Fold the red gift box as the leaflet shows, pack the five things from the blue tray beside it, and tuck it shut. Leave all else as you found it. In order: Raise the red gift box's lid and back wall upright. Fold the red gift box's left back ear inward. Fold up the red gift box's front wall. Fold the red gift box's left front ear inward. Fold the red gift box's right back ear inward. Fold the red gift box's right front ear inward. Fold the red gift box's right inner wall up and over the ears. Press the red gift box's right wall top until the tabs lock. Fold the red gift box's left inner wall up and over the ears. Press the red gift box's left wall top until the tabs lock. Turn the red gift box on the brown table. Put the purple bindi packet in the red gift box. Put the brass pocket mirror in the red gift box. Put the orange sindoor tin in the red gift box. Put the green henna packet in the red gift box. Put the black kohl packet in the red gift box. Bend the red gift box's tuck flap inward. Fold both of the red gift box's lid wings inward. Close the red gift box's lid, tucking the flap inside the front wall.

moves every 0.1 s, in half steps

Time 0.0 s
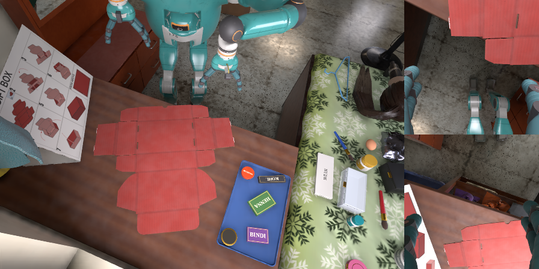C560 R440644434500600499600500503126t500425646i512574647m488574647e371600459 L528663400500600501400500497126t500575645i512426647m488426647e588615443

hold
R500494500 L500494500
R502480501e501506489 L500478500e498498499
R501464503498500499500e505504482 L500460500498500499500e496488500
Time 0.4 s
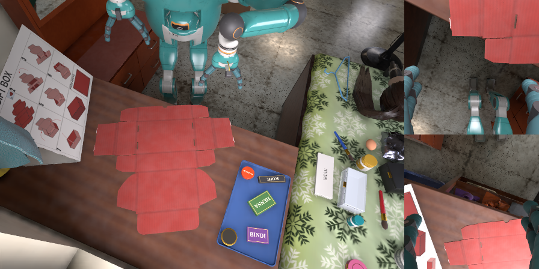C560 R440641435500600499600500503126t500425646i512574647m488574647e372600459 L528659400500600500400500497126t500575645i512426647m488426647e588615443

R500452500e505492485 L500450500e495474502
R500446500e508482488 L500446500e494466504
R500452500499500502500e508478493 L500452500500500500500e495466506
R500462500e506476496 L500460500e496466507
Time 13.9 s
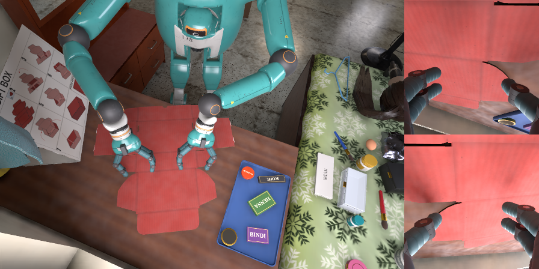C560 R457690323526586457596482520077t500452646i512547646m488547646e404629412 L506690329484586452598519501077t500548645i512453647m488453647e577631398

R500512500 L502512501
R498512499 L502512501
R498512499 L501512503
R497510501 L501512503
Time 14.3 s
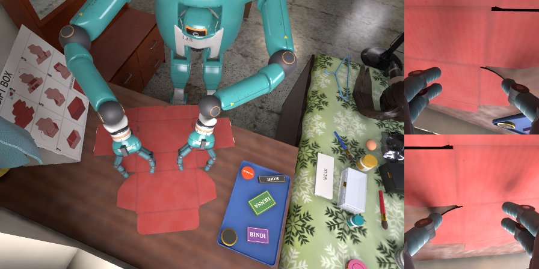C560 R457692323526586457596482520077t500453645i512547646m488547646e404630412 L507692329484586452598518501077t500548645i512453647m488453647e577633399

R499500502t500499500 L498496499
hold
Rt500498500
R500500500 L502500501
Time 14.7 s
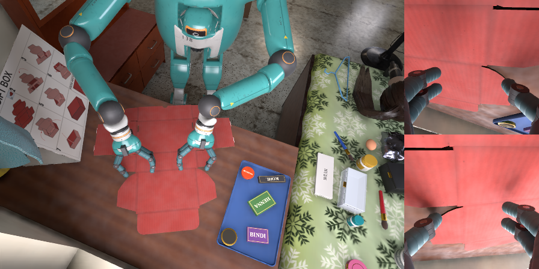C560 R457692323526586457596482520077t500452645i512547646m488547646e404630412 L506692329484586452598519501077t500548645i512453647m488453647e577633399

hold
hold
R504500502 L500504504
R509500505 L500506509
R516500508 L503504508
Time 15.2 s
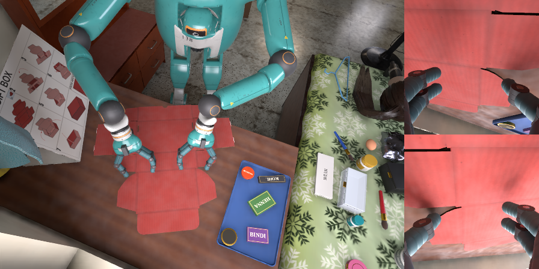C560 R458692324526586457596482520079t500451645i512547646m488547646e404630412 L506693330484586452598519501077t500548645i512453647m488453647e578633399

R523500512 L508500506
R528500512t500501500 L516500508
R528500512 L523500512
R520500510 L525500513
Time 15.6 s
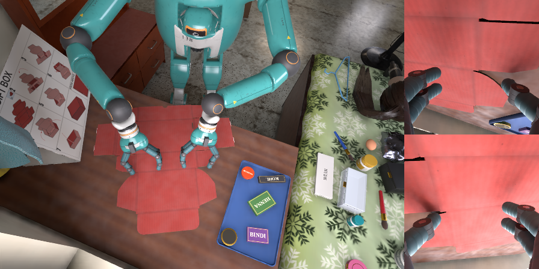C560 R463692326526586457596482520078t500451645i512547646m488547646e405631411 L510693332484586452598518501077t500548645i512453647m488453647e582633400

R511498505 L526500511
R499490497 L519500507
R492480489 L511498505
R484472487 L505490498
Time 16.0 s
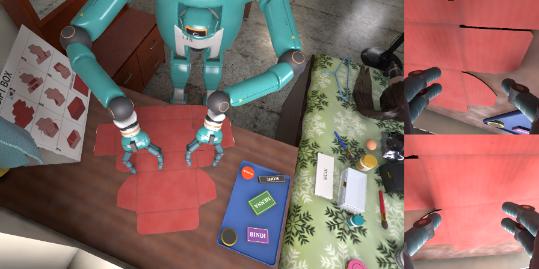C560 R464690326526586457596482520078t500452645i512547646m488547646e405630411 L514692334484586452598519501077t500548645i512453647m488453647e586634401

R482468491 L500480491
R487478495 L492470489
R496492498 L486468493
L488480496
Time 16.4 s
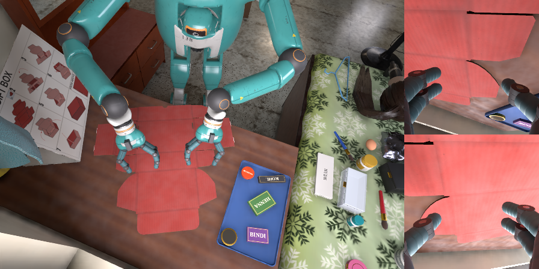C560 R461685325526586457596482520078t500452645i512547646m488547646e404628411 L512687332484586452598519501077t500548645i512453647m488453647e585631400

hold
hold
hold
R496504500 L496504498
R490508497 L491510495
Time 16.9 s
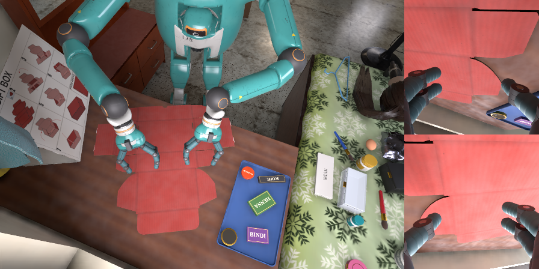C560 R461685325526586457596482520078t500452645i512547646m488547646e404628411 L512686332484586452598519501077t500548645i512453647m488453647e584630399

R483514494 L484518492
R479518494 L478522491
R482516495497502501500 L482520491
R488510496 L488514494
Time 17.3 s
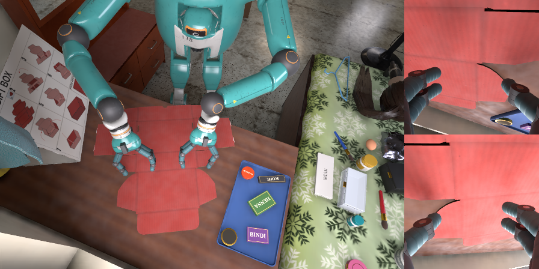C560 R457689323525586456596482520078t500452645i512547646m488547646e403629412 L508690330484586452598518501077t500548645i512453647m488453647e579632399

R494504499500500500500 L495506497
R498502499
hold
L500500500
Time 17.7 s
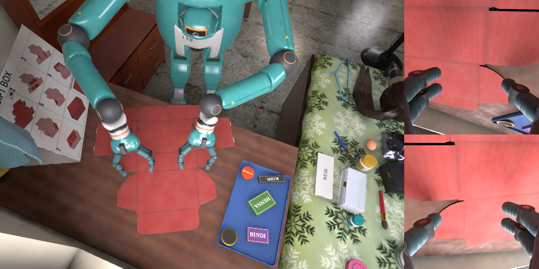C560 R456689323525586456596482520078t500452645i512547646m488547646e403629412 L507691330484586452598518501077t500548645i512453647m488453647e578633399

hold
R500504500 L500504500
R500508500 L500510500
R499512502 L500514500
R502512501 L500512500
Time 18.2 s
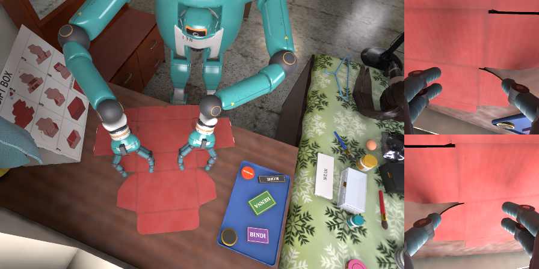C560 R456691323525586456596482520078t500452645i512547646m488547646e403630412 L507693330484586452598519501077t500548645i512453647m488453647e578634399

R500510500 L500510500
R500510500 L500512500
R500512500 L500512500
R500500500 L500500500
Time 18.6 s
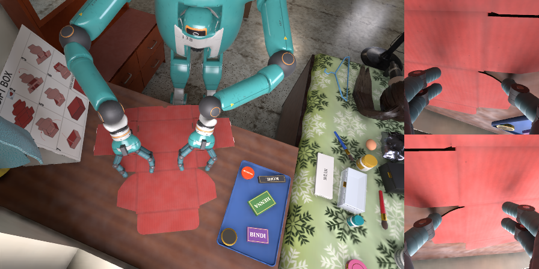C560 R457692323525586455596482520078t500452645i512547646m488547646e404631412 L507694330484586451598518501077t500548645i512453647m488453647e577634399

hold
Lt500501501
hold
hold
hold
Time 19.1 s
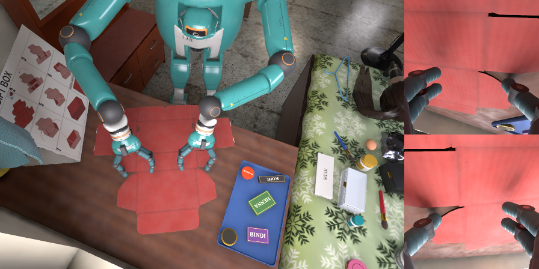C560 R456692323525586456596482520078t500452645i512547646m488547646e404631412 L507694330484586452598518501078t500548646i512453647m488453647e577634399

R500502504 L501504503
R500504509 L501506507
R503506508 L504506509
R508506506 L509506509
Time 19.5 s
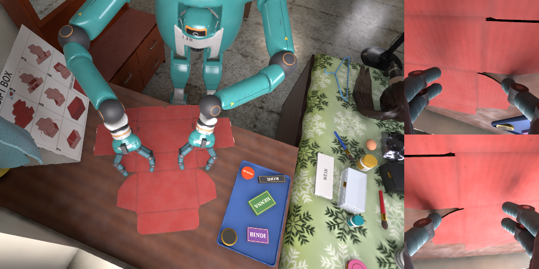C560 R457692324525586456596482520078t500452645i512547646m488547646e403631413 L507694331484586451598518500077t500547646i512453647m488453647e578634400

R517504511t500499501 L515506510
R525504513t500500501 L523506512502500501500t500502499
R529506515 L529506513
R529506515t500503500 L529504513t500504499
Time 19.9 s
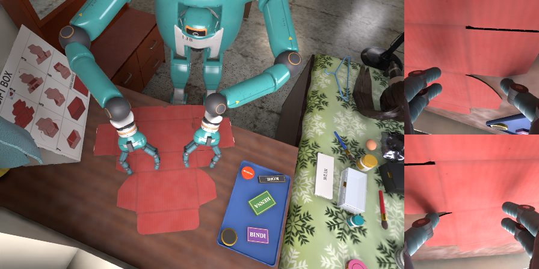C560 R461692327525586455596483520081t500449646i512547646m488547646e403631413 L512694333484586452598518500076t500546645i512453647m488453647e583635401

R523506512t500504500 L521504508t500504500
R515504505 L513502505t500504500
R504496497t500504500 L508494497
R496484491t500504500 L502484492
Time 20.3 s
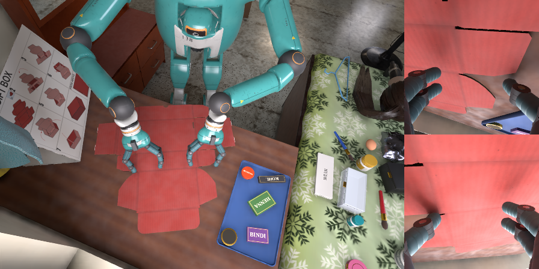C560 R464692328525586456596483520078t500451646i512547646m488547646e404632412 L515694334484586452598518500079t500549645i512453647m488453647e587635401

R486470488 L492470489t500501500
R479466492t500499500 L486466493t500498500
R487478495 L487478498
hold
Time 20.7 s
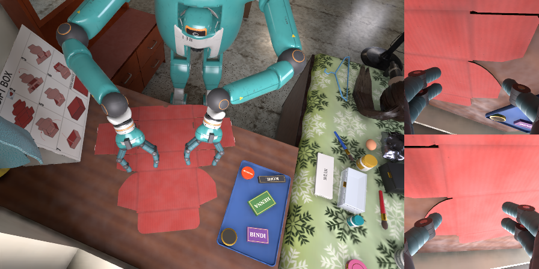C560 R460686326525586456596482520077t500452646i512547646m488547646e403628412 L512688332484586452598518500078t500549645i512453647m488453647e585632400

R500502500
hold
hold
hold
R493506496 L496504495
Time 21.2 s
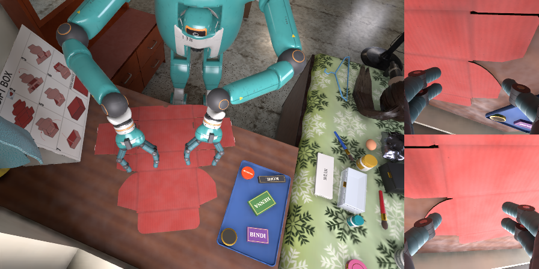C560 R460686326525586456596482520078t500452646i512547646m488547646e403629412 L512688332484586452598519500078t500548645i512453647m488453647e585632400

R486512493 L490508493
R482516491 L482512491
R484514492502502501500 L478514491
R491508495 L481512493
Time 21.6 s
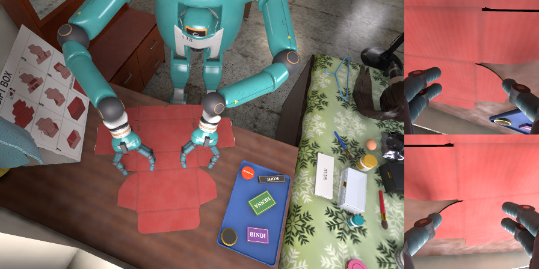C560 R457689324525587456596482519078t500452646i512547646m488547646e403630412 L509690331484586452598519500078t500548645i512453647m488453647e581633399

R498502499500500500500 L487510495
hold
L498502499
hold
hold
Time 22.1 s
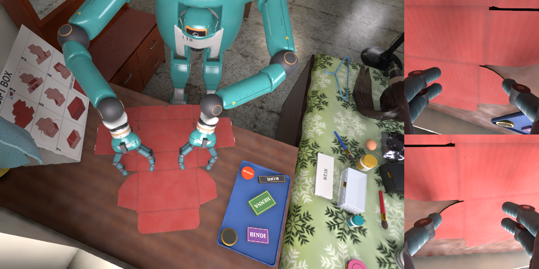C560 R457689324525587456596482519078t500452646i512547646m488547646e403630412 L508691330484586452598518500078t500548645i512453647m488453647e579633399

L500500500501502498500
R500504500 L500504500
R500510500 L500510500500500500500
R500514500 L500512500
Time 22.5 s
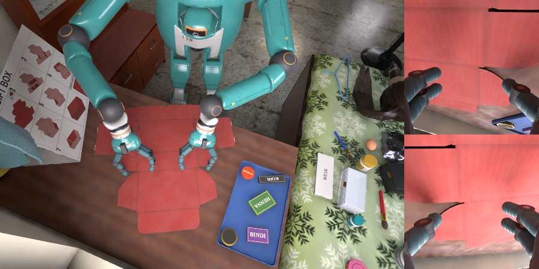C560 R457690324525587456596482519078t500452646i512547646m488547646e403630412 L507693330484586452598518500078t500548645i512453647m488453647e578634399

R500512500 L500512500
R500510500 L500512500
R500512500 L500514500
R500500500 L500500500
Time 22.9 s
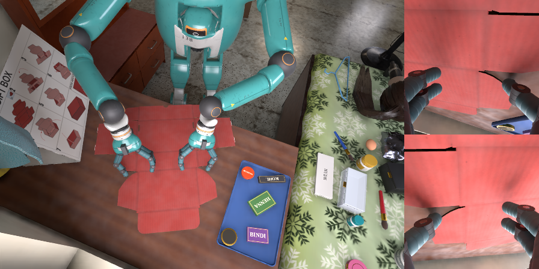C560 R457692324525586456597482519078t500452646i512547646m488547646e404631413 L507694330484586452598518500078t500548645i512453647m488453647e578635399

Lt500500501
Lt500500501
hold
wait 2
R500502504 L500504504
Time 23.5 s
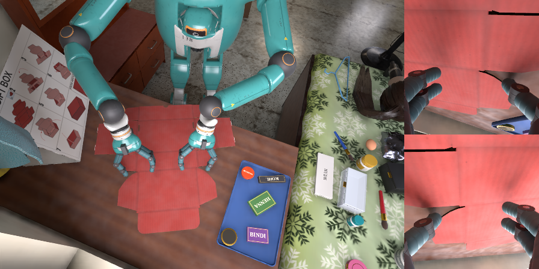C560 R457692324525587456597482519078t500452646i512547646m488547646e403631413 L507694330484586452598518500078t500548646i512453647m488453647e578634399

R500504509 L500506509
R503504508 L504506509
R508504506 L508506506
R516504508 L514506507
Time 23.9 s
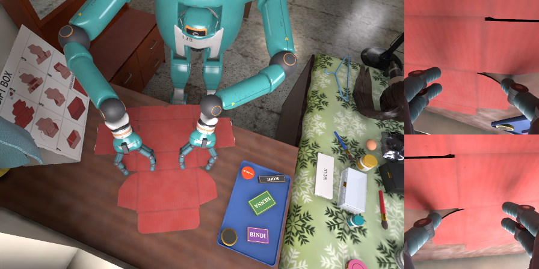C560 R457692325524586456597482519078t500451646i512547646m488547646e403631413 L508694331484586452598518500076t500547646i512453647m488453647e579635400

R524504510 L521506511
R526504511501500498500 L526504511t500503499
R526504511t500502500 L526504511
R521504508 L519504507t500504499
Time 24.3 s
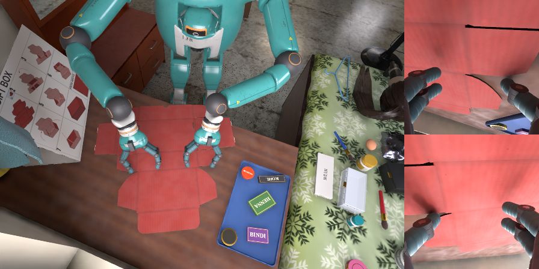C560 R462692327524586456597482519079t500450645i512547646m488547646e404632413 L513694333484586452598518500076t500547645i512453647m488453647e584635401

R513502505 L512502504
R504494497t500503500 L506494496
R494482490 L503482490t500503501
R484468487 L492468489t500501501
